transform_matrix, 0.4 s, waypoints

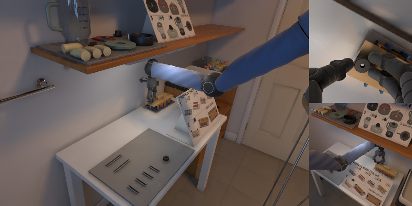R 836 -703 85, 1 -2 -100, 9 -100 2, 26, tips 0 -24 177, 15 23 178, -15 25 178. Base. Camera 443 531 732, 25 -85 -46, -95 -31 6
matrix: 0.996 0.092 0.006 0.836 0.092 -0.996 -0.017 -0.703 0.004 0.018 -1.000 0.085; gripper: 0.026; thumb: 0.000 -0.024 0.177; index: 0.015 0.023 0.178; middle: -0.015 0.025 0.178
base: 0.000 0.000 0.000

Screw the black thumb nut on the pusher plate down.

matrix: 0.520 0.854 0.017 0.834 0.854 -0.520 -0.010 -0.707 0.000 0.020 -1.000 0.089; gripper: 0.038; thumb: 0.000 -0.031 0.177; index: 0.015 0.029 0.178; middle: -0.015 0.030 0.178
base: 0.000 0.000 0.001
